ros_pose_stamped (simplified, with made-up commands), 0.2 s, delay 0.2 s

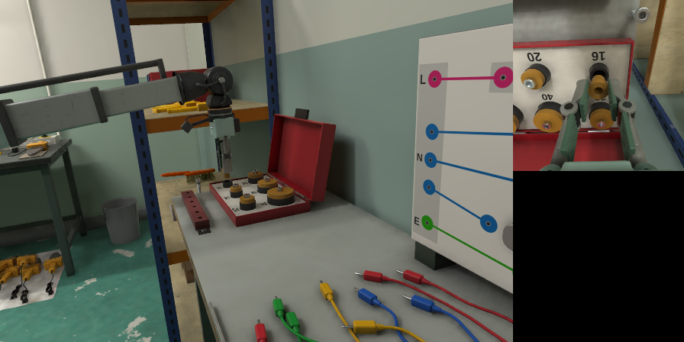R 824 42 78, 0 0 -100, 1 100 0, 23. Camera 611 -871 310, 30 92 -26, 94 -33 -8
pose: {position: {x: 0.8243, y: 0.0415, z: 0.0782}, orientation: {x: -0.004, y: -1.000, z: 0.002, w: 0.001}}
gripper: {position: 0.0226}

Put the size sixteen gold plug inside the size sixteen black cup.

pose: {position: {x: 0.8259, y: 0.0424, z: 0.0688}, orientation: {x: -0.003, y: -1.000, z: 0.002, w: 0.001}}
gripper: {position: 0.0001}
